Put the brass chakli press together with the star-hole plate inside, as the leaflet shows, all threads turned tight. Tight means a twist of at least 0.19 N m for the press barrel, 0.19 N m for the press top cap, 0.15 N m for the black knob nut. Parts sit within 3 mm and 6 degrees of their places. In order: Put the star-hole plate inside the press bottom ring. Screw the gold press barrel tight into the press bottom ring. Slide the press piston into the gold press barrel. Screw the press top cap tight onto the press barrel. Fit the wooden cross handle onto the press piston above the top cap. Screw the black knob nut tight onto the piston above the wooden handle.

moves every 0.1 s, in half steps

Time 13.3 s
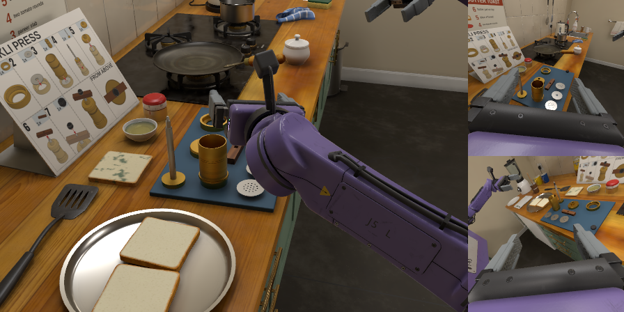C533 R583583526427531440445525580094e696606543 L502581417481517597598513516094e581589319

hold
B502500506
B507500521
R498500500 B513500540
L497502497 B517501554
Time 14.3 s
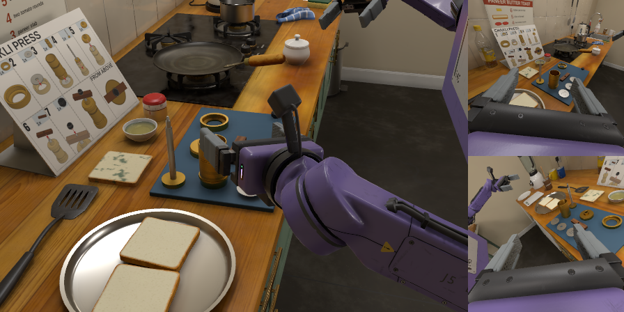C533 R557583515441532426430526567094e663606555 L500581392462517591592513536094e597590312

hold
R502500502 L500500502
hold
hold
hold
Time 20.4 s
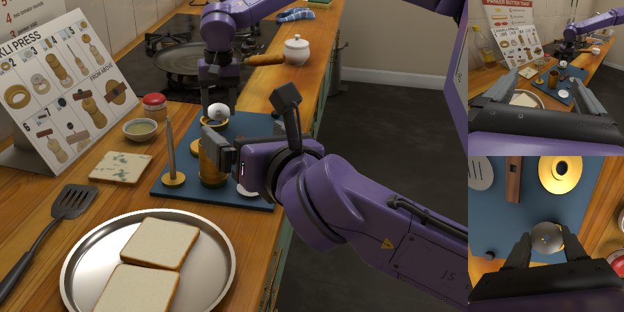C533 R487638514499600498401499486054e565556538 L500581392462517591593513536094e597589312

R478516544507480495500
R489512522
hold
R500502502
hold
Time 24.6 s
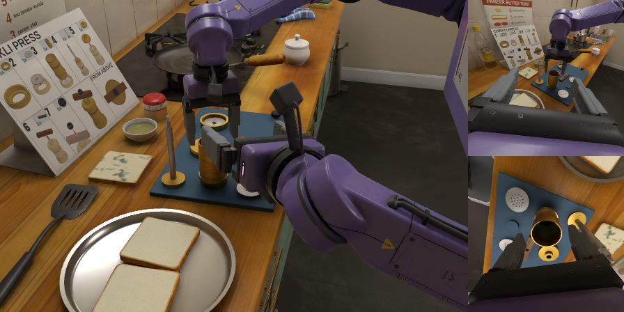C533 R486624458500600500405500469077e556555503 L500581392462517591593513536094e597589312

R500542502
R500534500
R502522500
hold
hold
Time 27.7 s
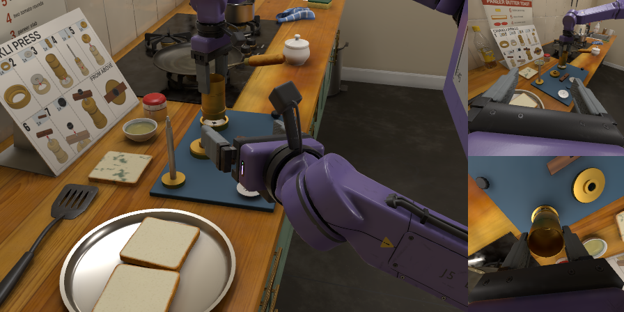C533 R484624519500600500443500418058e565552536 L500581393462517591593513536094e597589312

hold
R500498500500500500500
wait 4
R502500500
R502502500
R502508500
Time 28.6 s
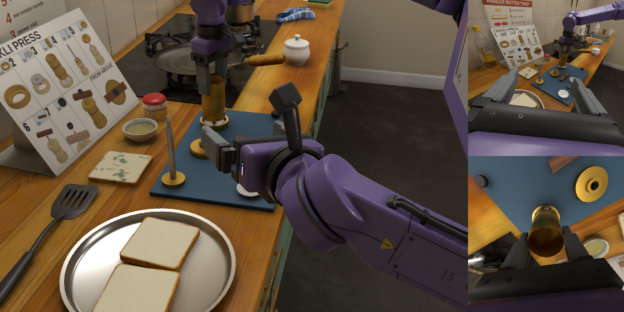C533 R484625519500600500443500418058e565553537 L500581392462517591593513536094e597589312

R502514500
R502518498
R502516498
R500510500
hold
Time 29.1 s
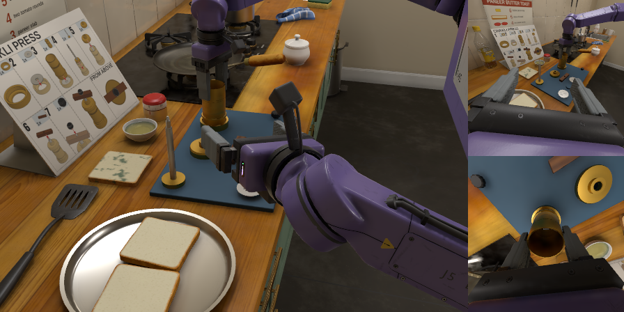C533 R484628519500600500443500418058e564554536 L500581392462517591593513536094e597589312

hold
hold
R500504500500548500500
R502506500500596500500
R502506500500630500500
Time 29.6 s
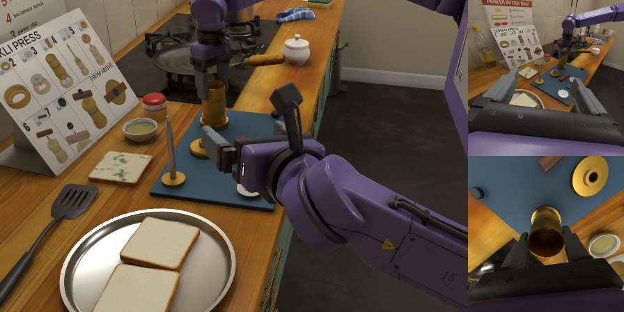C533 R484628519500600500424500435058e564554536 L500581392462517591593513536094e597589312

R502506500500636500500e500496498
R500506500500638500500
R500506500500638502500
R500506500500640502500
R500506500500640500500
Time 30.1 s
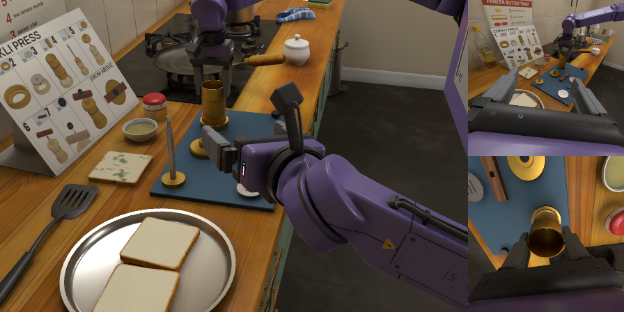C533 R484628519500600500406500535058e564554536 L500581392462517591593513536094e597589312

R500506500500640500500
R500506500500638500500
R500506500500638500500e499494496
R498506500500638500500
R498506500500640500500
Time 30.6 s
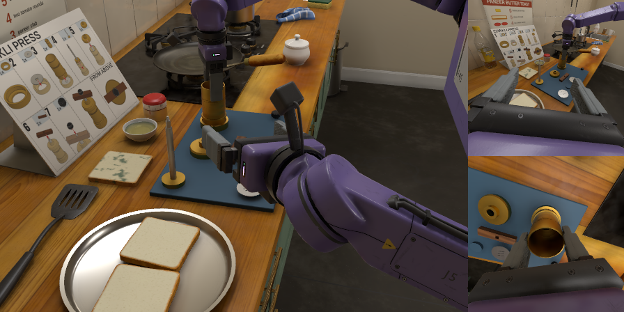C533 R484628519500600500486500599057e564553535 L500581392462517591593513536094e597589312

R498506502500640500500
R498506502500638500500
R500506502500638500500
R500506502500638500500
R500506502500640500500
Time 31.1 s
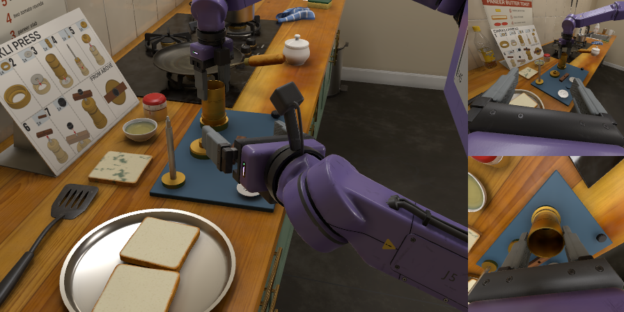C533 R484628519500600500580500559057e564552535 L500581392462517591593513536094e597589312

R500506502500640500500
R500506502500640500500e498492491
R500506502500638500500
R500506502500638500500
R502506502500640500500
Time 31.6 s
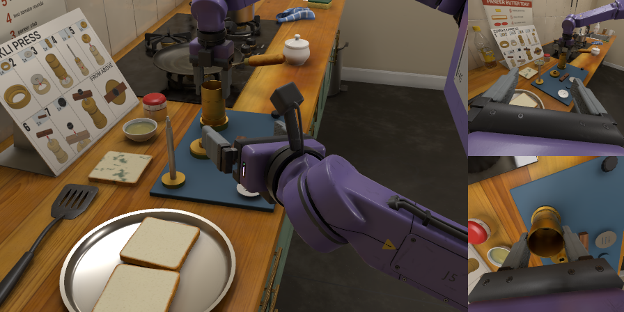C533 R484628519500600500590500457057e564551533 L500581392462517591593513536094e597590312

R502504502500640500500
R502502502500640500500
R502498500500630500500
R502498500500590500500
R500496500500544500500
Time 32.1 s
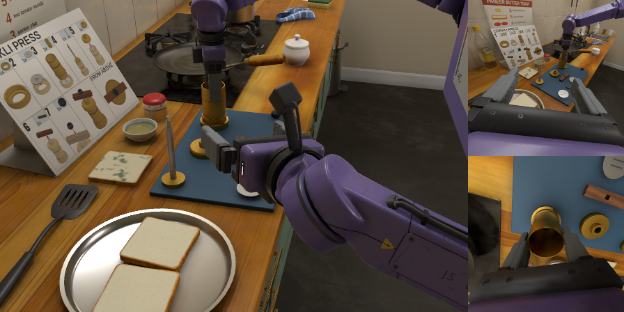C533 R484628519500600500513500401057e564549532 L500581392462517591593513536094e597590312

hold
R500496500
hold
R502500500500500500511
hold
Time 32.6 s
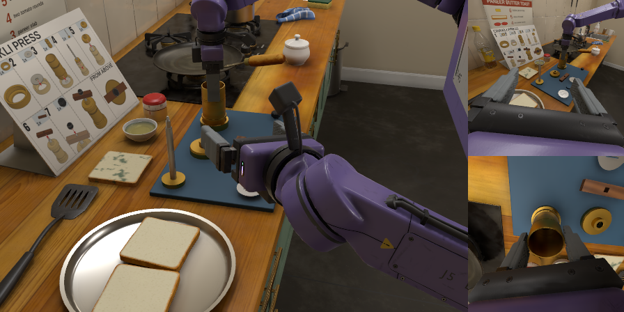C533 R484628519500600500507500400060e564549532 L500581392463517591593513536094e597590312

hold
R500500500
R500500500500492500500
R500500500500452500500
R500500498500408500500
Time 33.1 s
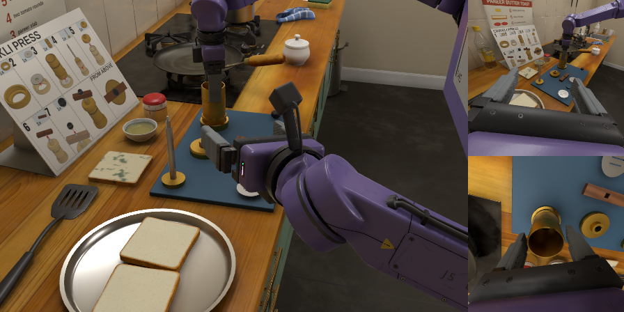C533 R484628519500600500523500403069e564549532 L500581392462517591593513536094e597590312

R500500500500376500500
R500500500500366500500
R500500500500364500500
R500500500500364500500
R500500500500364500500
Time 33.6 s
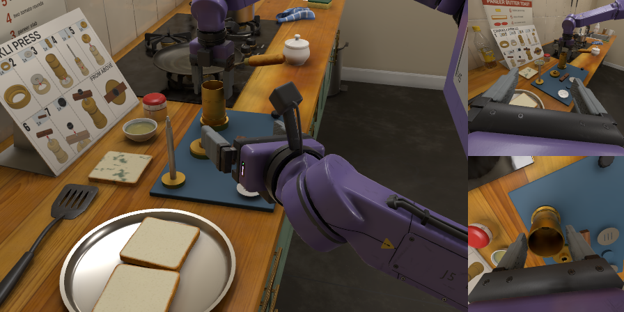C533 R484628519500600500596500471069e564551534 L500581392462517591593513536094e597590312

R500500500500364500500
R500500500500364500500
R500500500500364500500e500500500
R500500500500364500500
R500500500500364500500
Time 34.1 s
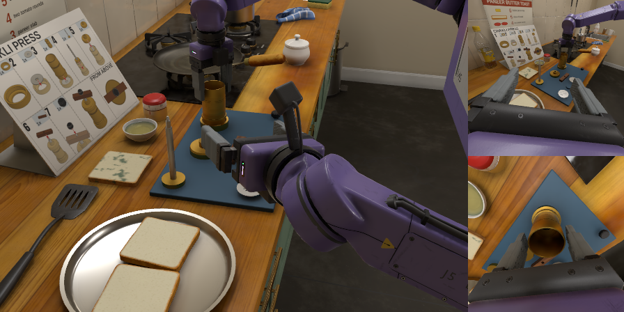C533 R484628519500600500572500570069e564552534 L500581392462517591593513536094e597589312

R500500500500364500500
R502500502500364500500
R502500502500364500500
R500500500500364500500
R500500498500364500500
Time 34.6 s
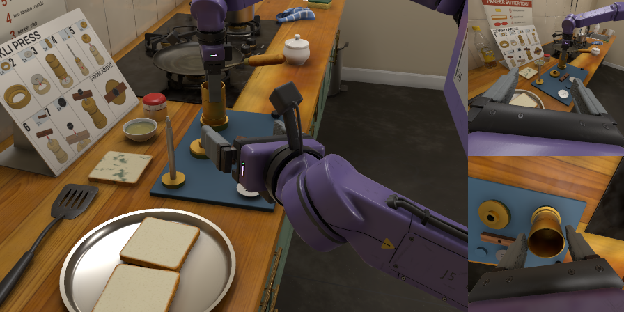C533 R484628519500600500474500597069e564553535 L500581392462517591593513536094e597589312

R500500500500364500500
R500500500500364500500
R500500500498364500500
R500500500500364500500
R500500500500372500500
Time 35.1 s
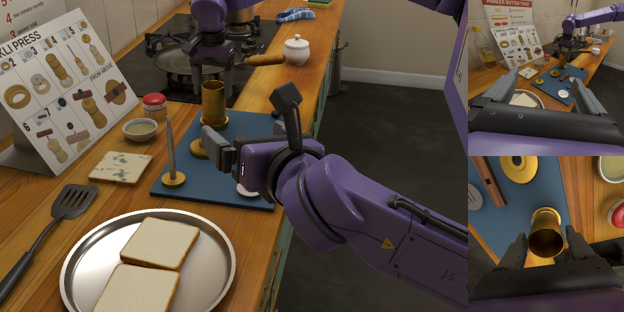C533 R484628519500600500406500535069e564554536 L500581392462517591593513536094e597589312

R500500500500412500500
R500498500500456500460
R500498500500488500460
R500500500500498500460
R500500500500500500490
R500500500500508500490
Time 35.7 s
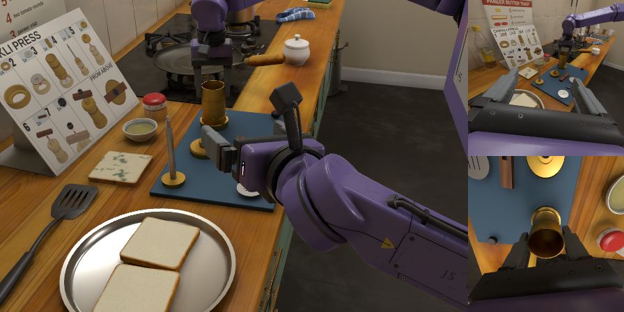C533 R484628519500600500400500495057e564554536 L500581392462517591593513536094e597589312

R500500500500548500490
R500502500500594500500e499496496
R500504500500624500500
R500504500500634500500
R502504500500636500500
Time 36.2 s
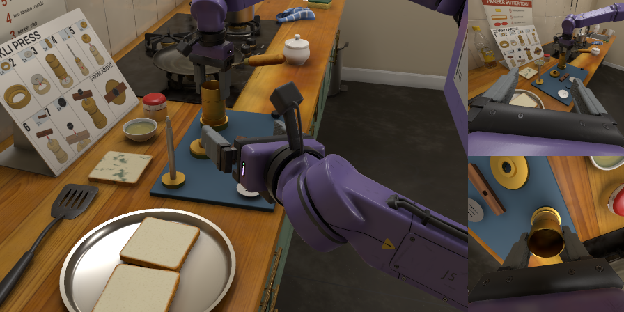C533 R484628519500600500419500559058e564554535 L500581392462517591593513536094e597589312

R502504500500636500500
R502504500500636500500
R502504500500636500500e501494496
R502504498500636500500
R502504498500636500500
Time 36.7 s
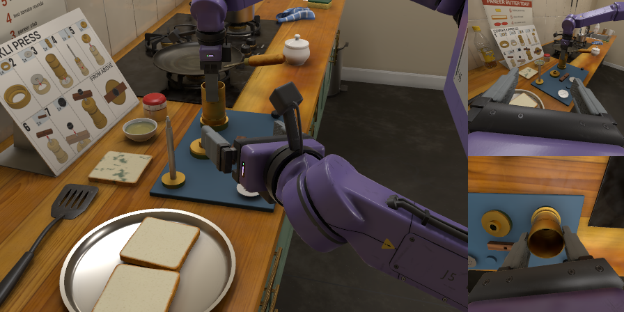C533 R484628519500600500512500599058e564553535 L500581392462517591593513536094e597589312

R500504498500636500500
R500504498500636500500
R500504498500636500500
R500504498500636500500
R500504498500634500500
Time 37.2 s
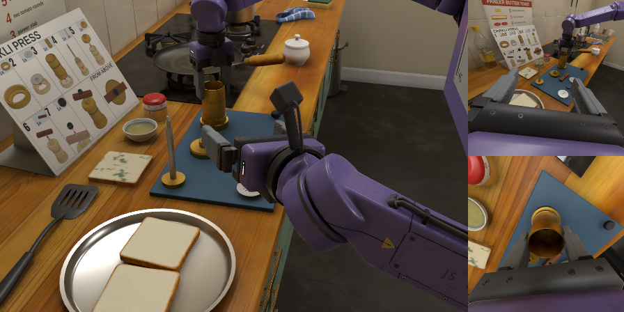C533 R484628519500600500593500537058e564552534 L500581392462517591593513536094e597589312

R500504498500634500500e499492494
R500504498500636500500
R500504498500636500500
R500504498500636500500
R500504498500636500500
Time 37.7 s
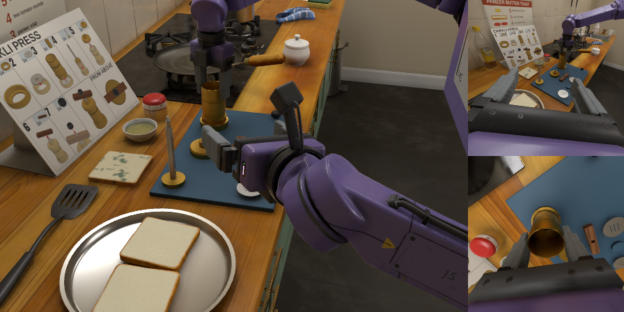C533 R484628519500600500578500437058e564551533 L500581392463517591593513536094e597589312

R500502498500636500500
R500500498500628500500
R498500498500588500500
R498500500500544500500
hold
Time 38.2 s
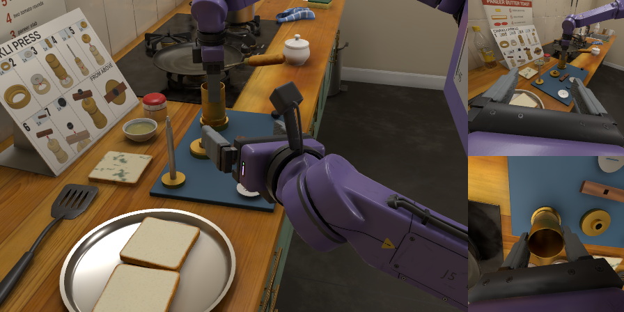C533 R484628519500600500508500400058e564550533 L500581392462517591593513536094e597589312

R500500502
hold
hold
R500500502500500500511
hold
hold
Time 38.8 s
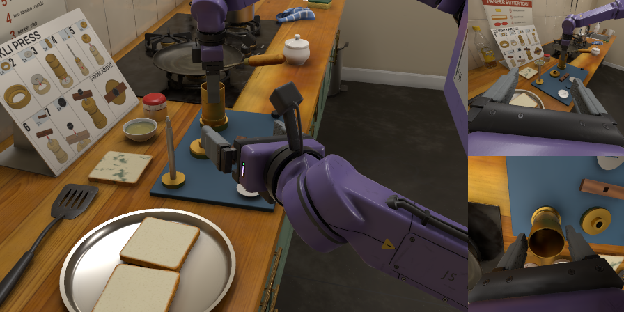C533 R484628519500600500507500400069e564550533 L500581392462517591593513536094e597589312

hold
R500500500500492500500
R500500500500452500500
R500500500500408500500
R500500500500376500500
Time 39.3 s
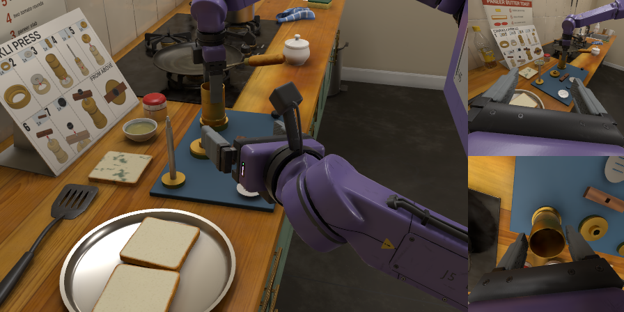C533 R484629519500600500523500403069e564550533 L500581392462517591593513536094e597589312

R500498500500366500500
R502500500500364500500
R502500498500364500500e500500500
R500500500500364500500
R500500500500364500500
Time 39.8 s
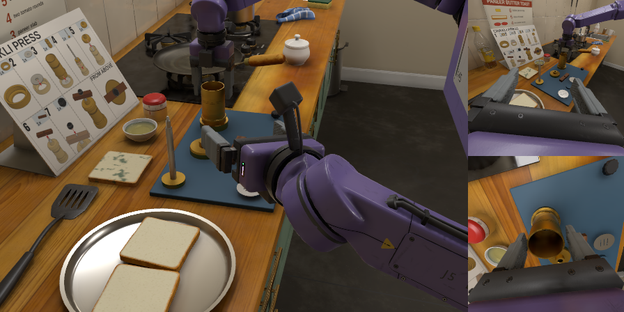C533 R484629519500600500596500471069e564551534 L500581392462517591593513536094e597589312

R500500500500364500500
R500500500500364500500
R500500500500364500500
R500498500500364502500
R500500500500364502500
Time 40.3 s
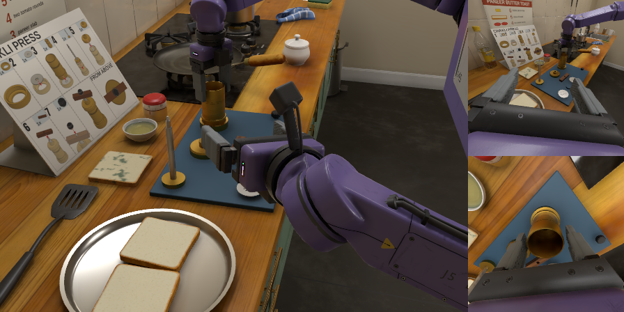C533 R484628519500600500564500577069e564552535 L500581392462517591593513536094e597589312

R500500500500364500500
R500500500500364500500
R500500500500364500500
R500500502500364500500
R502500500500364500500
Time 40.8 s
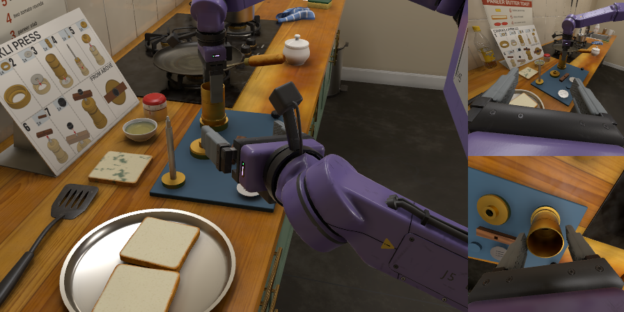C533 R484628519500600500464500593069e564553535 L500581392462517591593513536094e597589312

R500500500500364500500
R500500500500364500500
R500500500500364500500
R500500500500372500500
R500500500500410500500e500496498
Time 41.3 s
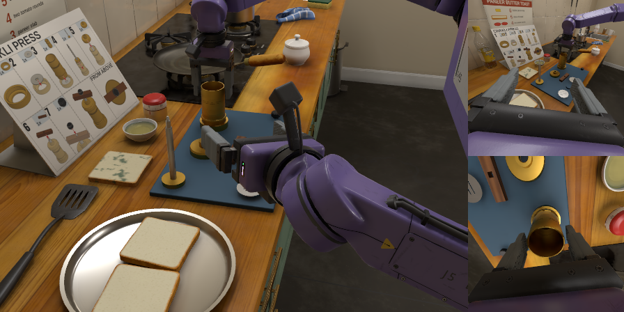C533 R484629519500600500401500515069e564554536 L500581392462517591593513536094e597589312

R500498500500456500460
R500498500500488500460
R500498500500500500460
R502498500500500500490
R502500500500508500490
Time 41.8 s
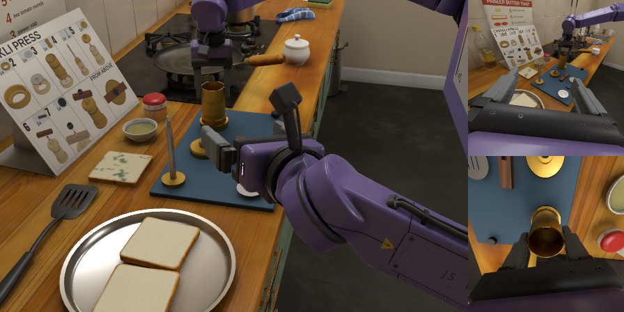C533 R484629519500600500400500496057e564554536 L500581392462517591593513536094e597589312

R502500500500548500490
R500502500500592500500
R500502500500624500500
R500504500500634500500
R500504500500636500500
